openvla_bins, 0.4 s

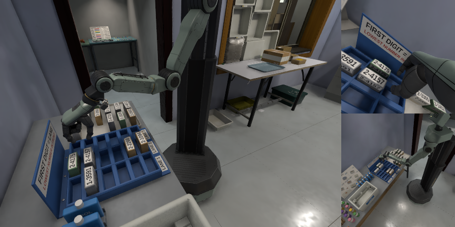R -381 104 695, -5 86 51, -90 19 -40, 22, tips 19 27 148, 20 85 150, 8 52 87, -13 49 78. Base. Camera 587, -1 -84 -54

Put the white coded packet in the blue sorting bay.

82 96 179 123 122 134 48 128 128 128 128 128 128 128 129 129 128 128 128 128 128 128
